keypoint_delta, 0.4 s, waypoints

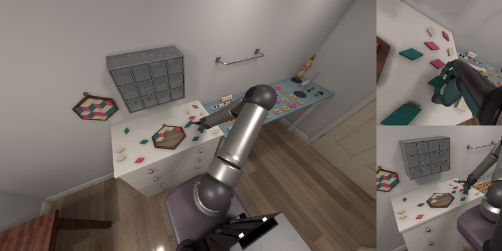R 102 781 599, 0 100 -1, 3 1 100, 17, tips 17 24 107, 17 68 108, 7 44 71, -10 40 63, -21 39 57. Base. Camera 795, 0 78 63, 100 0 0

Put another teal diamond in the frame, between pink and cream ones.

R446472493508501516494500485t500504499i501496499m500500496r500501498l500500498 B500500500
